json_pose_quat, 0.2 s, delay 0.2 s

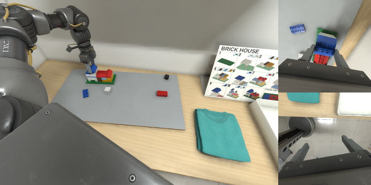R 312 -409 285, 0 0 -100, 61 -79 0, 110. L 469 617 114, -4 2 -100, 87 49 -2, 62. Base. Head 32 51. Camera 114 40 610, 53 33 -78, 53 -85 0
{"right": {"position": [0.312, -0.409, 0.285], "rotation": [0.000, 0.947, 0.322, 0.000], "gripper": 0.110}, "left": {"position": [0.469, 0.617, 0.114], "rotation": [0.021, -0.505, -0.863, 0.000], "gripper": 0.062}, "base": [0.000, 0.000, 0.000], "head": [0.558, 0.891]}

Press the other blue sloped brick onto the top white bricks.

{"right": {"position": [0.313, -0.409, 0.284]}, "left": {"position": [0.469, 0.617, 0.106], "rotation": [0.021, -0.506, -0.862, 0.005], "gripper": 0.053}}
